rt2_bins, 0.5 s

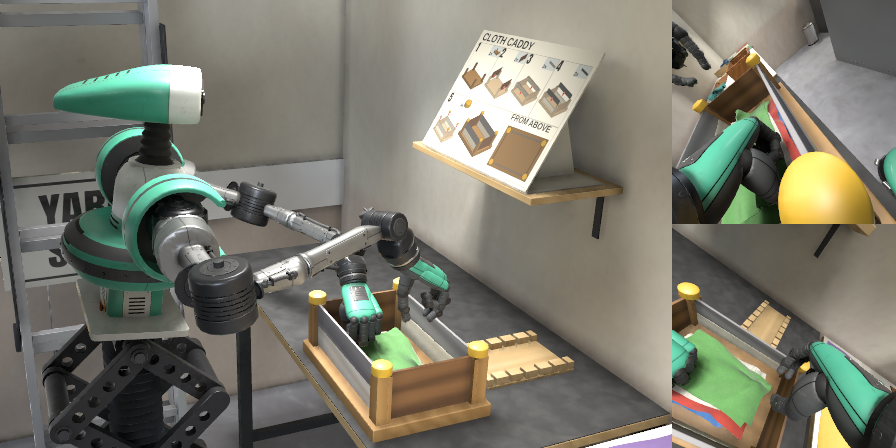R 451 -380 1002, -6 9 -99, 100 0 -6, 31, tips 15 24 124, 23 69 125, 6 70 125, -10 40 66, -22 39 60. L 399 -203 846, -7 -7 -100, 7 99 -8, 38, tips 12 14 122, 20 -36 72, 6 -43 74, -10 -40 66, -22 -39 61. Base. Camera -222 -1565 1660, 37 87 -34, 92 -39 2

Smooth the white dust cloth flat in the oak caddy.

0 128 128 128 128 128 128 174 128 128 128 128 128 128 128 128 128 128 128 128 128 128 128 122 128 128 128 128 128 158 128 128 128 128 128 128 128 128 128 128 128 128 128 128 128 128 128 128
